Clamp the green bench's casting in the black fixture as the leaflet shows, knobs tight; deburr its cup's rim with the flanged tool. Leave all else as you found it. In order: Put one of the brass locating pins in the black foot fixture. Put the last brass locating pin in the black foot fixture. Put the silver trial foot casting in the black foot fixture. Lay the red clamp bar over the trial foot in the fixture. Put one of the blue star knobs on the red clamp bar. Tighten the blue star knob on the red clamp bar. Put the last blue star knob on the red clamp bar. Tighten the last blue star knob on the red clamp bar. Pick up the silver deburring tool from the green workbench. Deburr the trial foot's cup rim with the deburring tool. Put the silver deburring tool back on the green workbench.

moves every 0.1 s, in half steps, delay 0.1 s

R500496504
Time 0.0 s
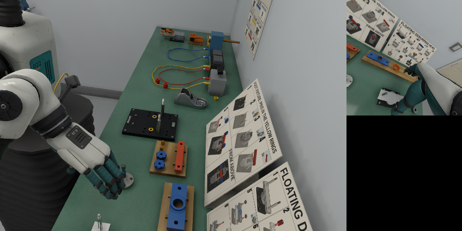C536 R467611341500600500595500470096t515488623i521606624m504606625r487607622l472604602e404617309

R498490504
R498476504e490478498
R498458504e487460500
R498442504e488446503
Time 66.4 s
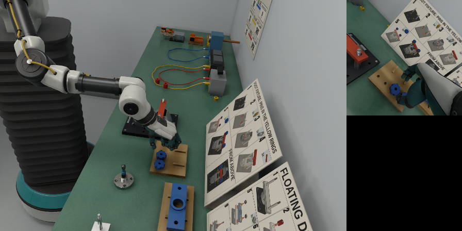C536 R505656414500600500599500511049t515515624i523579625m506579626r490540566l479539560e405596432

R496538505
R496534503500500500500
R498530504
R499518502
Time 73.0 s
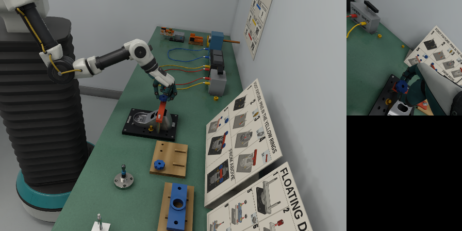C536 R504643479500600499599499489030t514523624i524569625m506568625r490542556l478542551e404619477

Rt500503500i500499500m500499500
Rt499499500i500502500m500502500
Rt499497500i500504500m500504500
R496496503t500494500i500507500m500508500r500500501l500500501
Rt501493500m500509500r500500503l500499503
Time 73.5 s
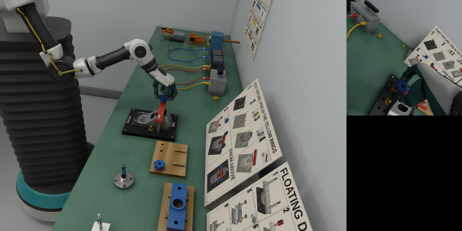C536 R504643479500600499599499489038t513520624i524573625m506573626r490542556l478542551e404619477

Rt502496500m500505500r500499503
Rr500498507l501498506
R502498501t501501500l500499504
R514498498502502501500r500500504l500500503
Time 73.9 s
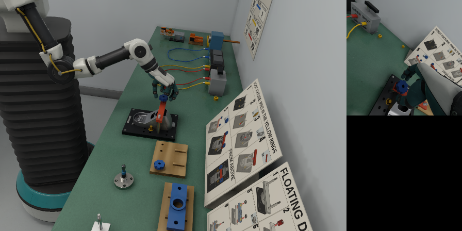C536 R504643479500600499599500489047t515516624i524577625m506578626r490541562l479540556e404619477

R526498501r500500502l500500502
R525496512502500501500r500500502
R522496524
R525496523t502508500l501500501
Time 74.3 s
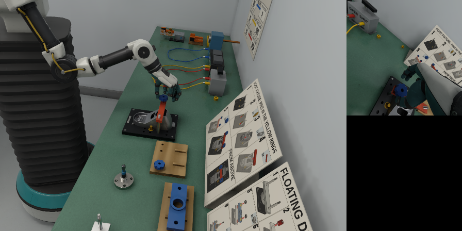C536 R508643480499600500599501489054t513509624i524577625m506578626r490540566l478539559e408618479

R533496515501500498500t503510500
R535498501t502513500
R533498487t499515499
R523496473t496514499
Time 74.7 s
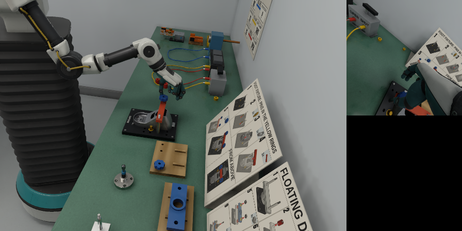C536 R513643482500600500599501489050t520513625i524577625m506578626r490540566l479539559e413615481

R512496466t493510499
R495496463t491504499
R482498467t492498500
R470498479t494493500
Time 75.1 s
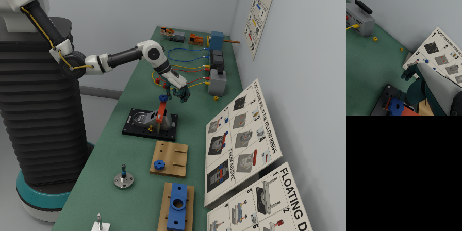C536 R516643476500600500599500488035t516528623i524577625m506578626r490540566l479539559e414614476

R464498492t496490501
R464498505t499488501
R466500517t502486502
R473500529t505487502
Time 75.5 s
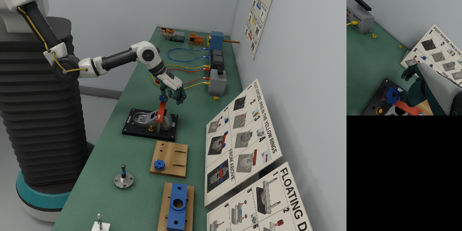C536 R510643474500600500599500489039t508523623i524577625m506578626r490540566l479539559e409617474

R484500534t508490502
R500498538t510495501
R513498535t510500501
R524496524t507504500
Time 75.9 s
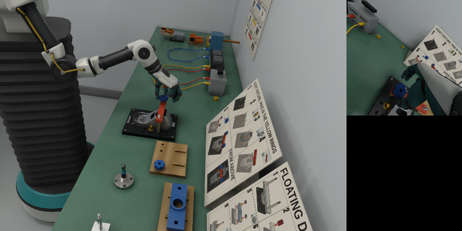C536 R508643480500600500599500489055t513508625i524577625m506578626r490540566l479539559e408618479

R531496514t504507500
R531496499t501508499
R527496489t498509499
R520496476t496510499
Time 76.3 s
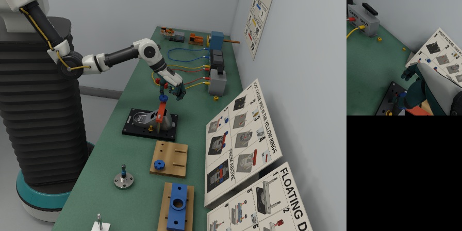C536 R514643482500600500599501489052t522510624i524577625m506578626r490540566l479539559e413615481

R509496467t493509500
R495498463
R481500465t489500500
R470502475t488495500
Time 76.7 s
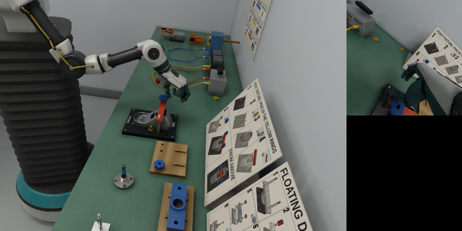C536 R516643477500600500599500488036t522526623i524577625m506578626r490540566l479539559e414614476

R462502487t490490501
R459502503t494486501
R463502518t498484502
R472500531t502486501
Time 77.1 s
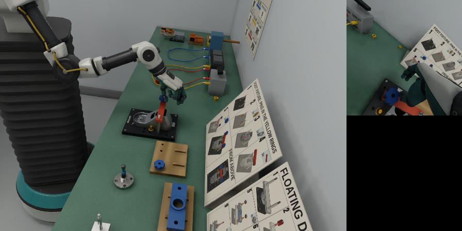C536 R510643474500600500599500489040t508522623i524577625m506578626r490540566l479539559e409617474

R484500534t506489501
R498498537t509495501
R511498534t508500501
R522496524t506504501
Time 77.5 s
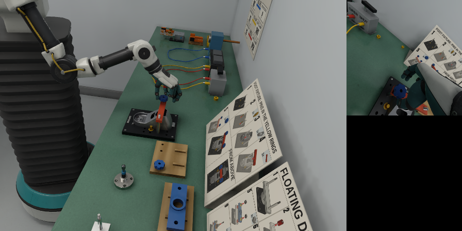C536 R508643480500600500599500489055t512507624i524577625m506578626r490540566l479539559e408618479

R530496512t505507500
R531498499t503509500
R529498489t500512500
R521498474t497514500
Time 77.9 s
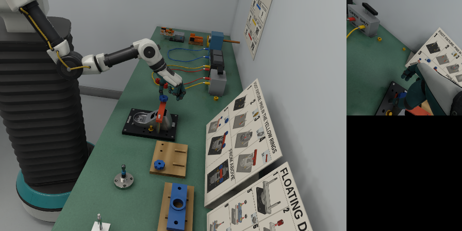C536 R514643482500600500599500489055t521507625i524577625m506578626r490540566l479539559e413615481

R512496466t494513499
R496496461t491509499
R481500465t489502500
R468500474t489497500
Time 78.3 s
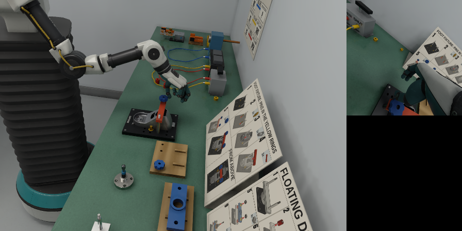C536 R516643476500600500599500488035t519527623i524577625m506578626r490540566l479539559e414614476

R461502489t491492501
R461502504t494488501
R463502518t499486501
R473500529t503487501
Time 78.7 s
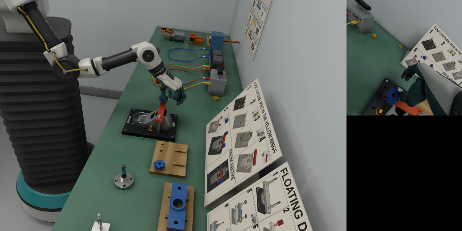C536 R511643474500600500599500489039t507524623i524577625m506578626r490540566l479539559e409617474

R484498534t506489501
R500496538t509494501
R511498534t511499501
R523498526t510504501
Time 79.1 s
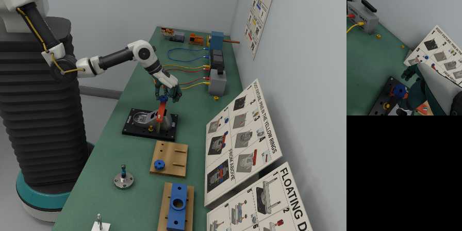C536 R508643479500600500599500489055t509507624i524577625m506578626r490540566l479539559e408618479

R530498516t508508501
R531496499t504510501
R528496487t501512500
R521496474t498512500
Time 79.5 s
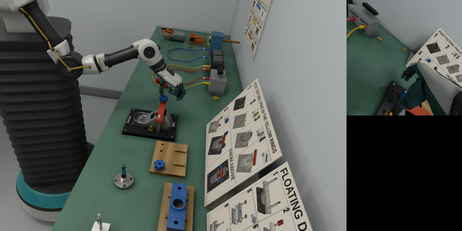C536 R514644482500600500599500489053t522509625i524577625m506578626r490540566l479539559e413615481

R512498470t495510499
R502498477t492506499
Rt490501500
Rt489497500
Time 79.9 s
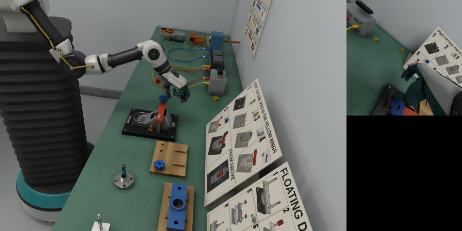C536 R517643478500600501599500488038t521525624i524577625m506578626r490540566l479539559e415614479

Rt490494500
Rt492491500
Rt494489501
R494500499t495488501
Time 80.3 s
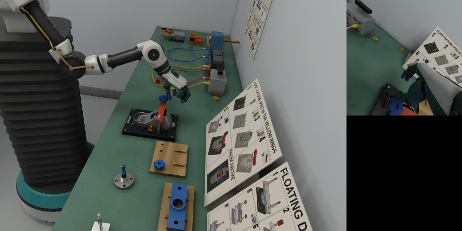C536 R517643478500600500599500489037t514525623i524577625m506578626r490540566l479539559e415614478

Rt496486501
Rt497485501
Rt498484501
Rt499483501
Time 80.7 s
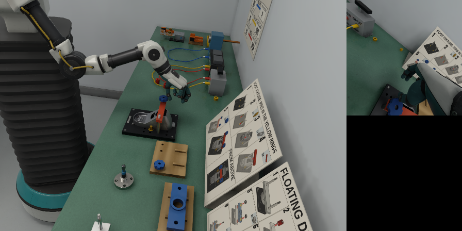C536 R517643478500600500599500489039t512523624i524577625m506578626r490540566l479539559e415614478

R486500491t500482501
R478502481t500481500
R468504479t500480500
R460504486t500479500
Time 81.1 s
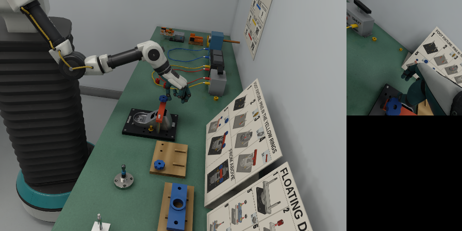C536 R516643475501600500599499489040t513523624i524577625m506578626r490540566l479539559e413615475

R456504499t503478500
R460504515t507481500
R470500526t507492500
R484498530t503506501
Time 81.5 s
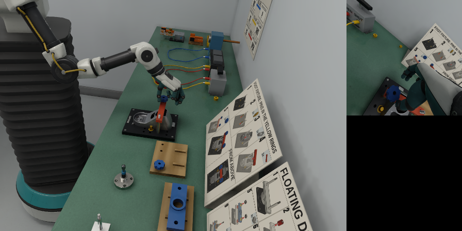C536 R509644475500600500599500489062t514501624i524577625m506578626r490540566l479539559e408617475

R496498531t500514501
R508498530t499514500
R518498524t499510500
R527494517t500510500
